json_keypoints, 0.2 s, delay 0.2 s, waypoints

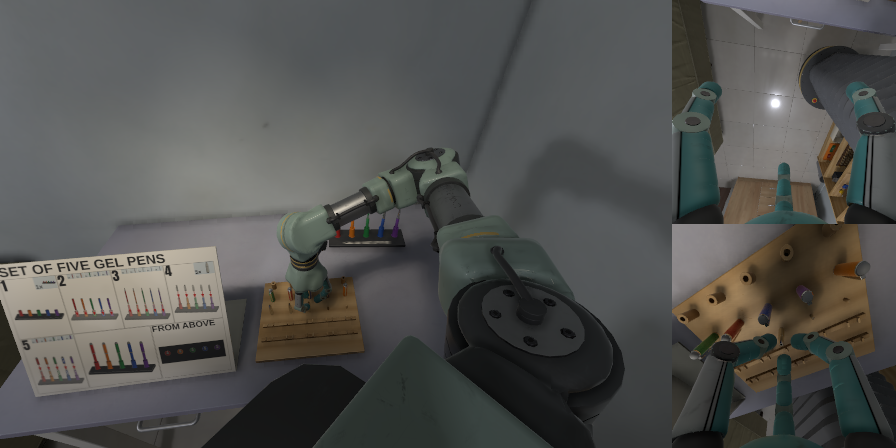R 394 -275 70, -1 0 -100, -99 12 1, 20, tips 0 -18 147, 16 9 146, -15 9 146. L 359 269 369, 0 0 -100, 0 -100 0, 142, tips 0 82 147, 71 -41 147, -71 -41 147. Base. Head -45 42. Camera 84 -59 667, 52 -52 -67, -71 -71 0
{"right": {"points": [395.3, -274.9, 190.2, 414.2, -277.3, 70.0, 374.5, -272.5, 70.3], "thumb": [0.0, -18.3, 146.6], "index": [15.6, 8.6, 146.4], "middle": [-15.4, 9.2, 146.5]}, "left": {"points": [358.7, 268.2, 489.5, 358.6, 187.8, 369.1, 359.3, 349.9, 369.9], "thumb": [0.0, 82.0, 146.6], "index": [71.1, -41.0, 146.5], "middle": [-71.1, -41.0, 146.5]}, "base": [0.0, 0.0, 0.000], "head": [-0.783, 0.734]}

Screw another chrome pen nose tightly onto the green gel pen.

{"right": {"points": [395.7, -274.1, 159.7, 415.4, -276.7, 39.6, 374.9, -271.7, 39.9], "thumb": [0.0, -18.4, 146.8], "index": [16.0, 8.4, 147.1], "middle": [-15.2, 9.3, 146.8]}, "left": {"points": [359.2, 268.7, 489.4, 359.1, 187.6, 369.5, 359.2, 349.7, 369.3]}, "base": [0.0, 0.0, -0.001]}
